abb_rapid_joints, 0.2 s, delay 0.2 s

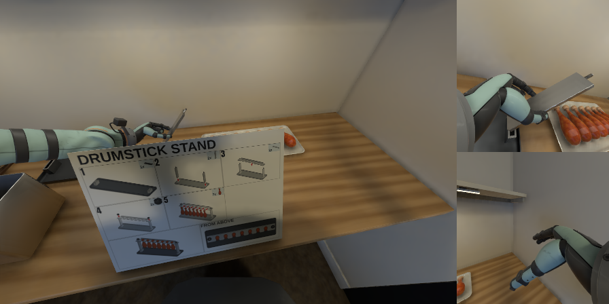R joints -21 67 89 130 111 -97 99, 310 -483 1242, 71 31 -63, 60 -73 33, 81, tips 13 -10 103, 18 89 104, 3 90 105. L joints 99 81 -114 104 87 13 88, 586 215 996, 18 -91 -38, -96 -25 14, 23, tips 14 -14 105, 14 -61 105, 5 -37 53. Torso joints 224. Base. Head 0 38. Camera 155 0 1348, 69 0 -73, 0 -100 0
T_ROB_R: MoveAbsJ [-20.6,67.3,88.9,130.1,111.0,-97.4,99.5], vmax, fine, tool0;
T_ROB_R: g_MoveTo 80.6;
T_ROB_R: Set_thumb [12.6,-10.4,103.3];
T_ROB_R: Set_index [17.8,89.0,104.3];
T_ROB_R: Set_middle [3.4,89.6,105.3];
T_ROB_L: MoveAbsJ [99.2,80.5,-114.2,103.5,86.7,12.9,88.0], vmax, fine, tool0;
T_ROB_L: g_MoveTo 22.5;
T_ROB_L: Set_thumb [14.3,-13.9,104.6];
T_ROB_L: Set_index [13.8,-60.6,105.4];
T_ROB_L: Set_middle [5.4,-37.5,52.8];
Set_torso [223.9];
Set_base [0.0,0.0,0.0];
Set_head [-0.1,38.0];

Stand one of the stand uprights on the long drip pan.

T_ROB_R: Set_thumb [12.6,-10.3,103.3];
T_ROB_L: MoveAbsJ [96.0,80.1,-113.8,102.1,79.1,21.1,92.4], vmax, fine, tool0;
T_ROB_L: g_MoveTo 7.8;
T_ROB_L: Set_thumb [16.8,-36.9,99.5];
T_ROB_L: Set_index [16.0,-39.9,99.1];
T_ROB_L: Set_middle [5.4,-37.5,52.7];
